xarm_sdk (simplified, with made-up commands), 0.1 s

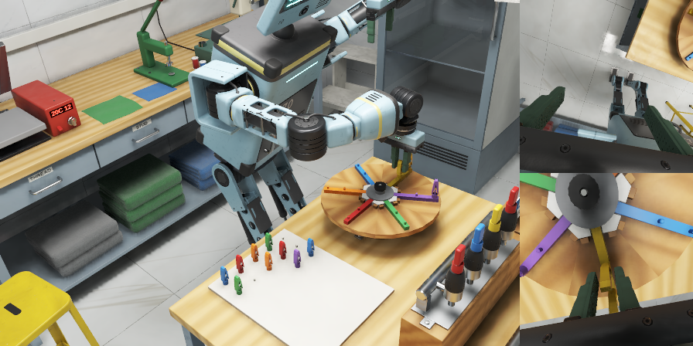R 502 -31 131, -1 0 -100, -99 12 1, 24. L 276 256 400, 0 0 -100, 0 -100 0, 110. Base. Camera 1044 -1263 1023, -55 62 -56, 78 61 -8
right.set_servo_cartesian([502.4, -30.8, 131.1, 179.6, 0.0, -96.6])
right.set_gripper_position(182)
left.set_servo_cartesian([275.9, 256.4, 399.9, 179.9, -0.1, 0.1])
left.set_gripper_position(850)
base.move(0.0, 0.0, 0.0)

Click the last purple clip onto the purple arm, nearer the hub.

right.set_servo_cartesian([502.6, -31.8, 154.0, 179.7, 0.0, -96.6])
left.set_servo_cartesian([276.5, 256.6, 399.5, 179.9, 0.0, 0.1])
base.move(0.1, -0.1, 0.0)
